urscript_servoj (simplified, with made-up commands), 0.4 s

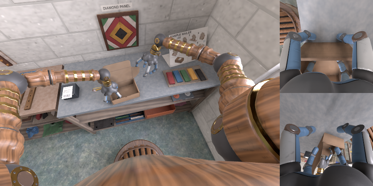R joints 47 70 -95 83 90 -72 -130, 732 -199 959, -5 37 -93, -96 25 15, 100, tips 0 -60 179, 60 0 179, 0 60 179, -59 0 178. L joints 32 78 -120 97 72 -63 -55, 614 110 840, 0 1 -100, 62 78 1, 96, tips 0 59 179, 59 0 178, 1 -57 178, -58 1 178. Torso joints 466. Base. Camera 101 -16 1694, 49 -11 -86, -22 -97 0
right: servoj([0.8251, 1.2261, -1.6608, 1.4498, 1.5731, -1.2609, -2.2711])
right: rq_move(124)
right: set_thumb([0.000, -0.060, 0.179])
right: set_index([0.060, 0.000, 0.179])
right: set_middle([0.000, 0.060, 0.179])
right: set_ring([-0.059, 0.000, 0.178])
left: servoj([0.5570, 1.3529, -2.0975, 1.6892, 1.2508, -1.1035, -0.9682])
left: rq_move(130)
left: set_thumb([0.000, 0.059, 0.179])
left: set_index([0.059, 0.000, 0.178])
left: set_middle([0.001, -0.057, 0.178])
left: set_ring([-0.058, 0.001, 0.178])
set_torso([0.466])
set_base([0.000, 0.000, 0.0000])

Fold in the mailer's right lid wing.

right: servoj([0.8222, 1.2253, -1.6592, 1.4513, 1.5709, -1.2588, -2.2665])
right: set_ring([-0.060, 0.000, 0.178])
left: servoj([0.5427, 1.3434, -2.1084, 1.6693, 1.2434, -1.1092, -0.9644])
left: rq_move(126)
left: set_index([0.059, 0.000, 0.179])
left: set_middle([0.000, -0.060, 0.180])
left: set_ring([-0.059, 0.000, 0.179])
set_torso([0.465])
set_base([0.000, 0.000, 0.0003])
